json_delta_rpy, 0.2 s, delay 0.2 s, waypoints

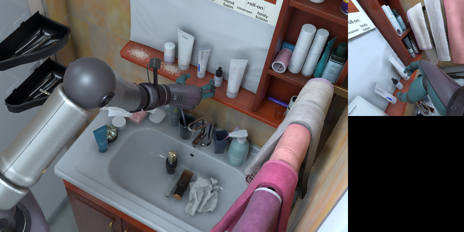R 720 127 522, 79 46 -40, 50 -86 1, 58, tips 15 11 124, 24 83 125, 6 84 125, -10 40 66, -21 39 60. Camera 112 -543 1542, 37 47 -80, 82 -57 4

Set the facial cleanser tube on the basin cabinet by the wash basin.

{"arm": {"position": {"x": -25.8, "y": 104.4, "z": 3.3}, "rotation": {"roll": 4.3, "pitch": -6.3, "yaw": -9.1}, "thumb": {"thumb_x": 0.1, "thumb_y": -0.3, "thumb_z": 0.0}, "index": {"index_x": 0.0, "index_y": 0.2, "index_z": 0.0}, "middle": {"middle_x": 0.0, "middle_y": 0.2, "middle_z": 0.0}, "ring": {"ring_x": 0.0, "ring_y": 0.0, "ring_z": 0.1}, "little": {"little_x": 0.2, "little_y": 0.1, "little_z": -0.4}}}
